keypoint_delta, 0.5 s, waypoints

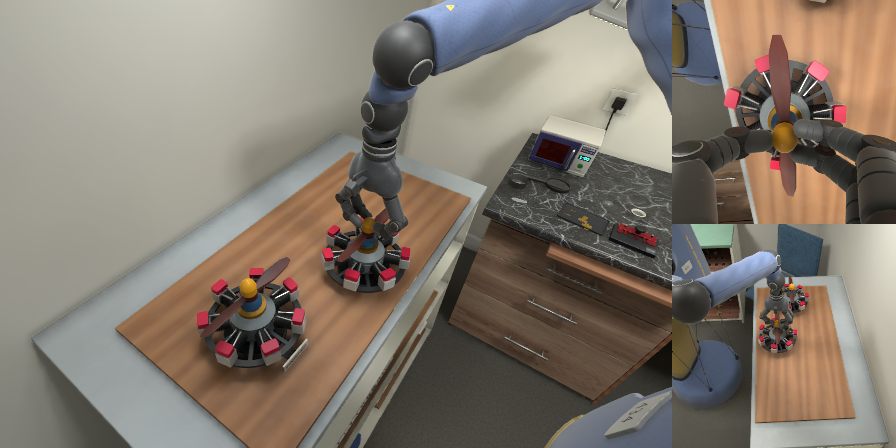R 91 527 587, 0 100 0, -72 0 69, 19, tips 0 -23 158, 15 19 160, -15 18 160. Base. Camera 672, 3 66 75, 100 -4 0

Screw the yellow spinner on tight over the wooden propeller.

R500500501506501498495501499t500499500i500501500m500501500 B500500500
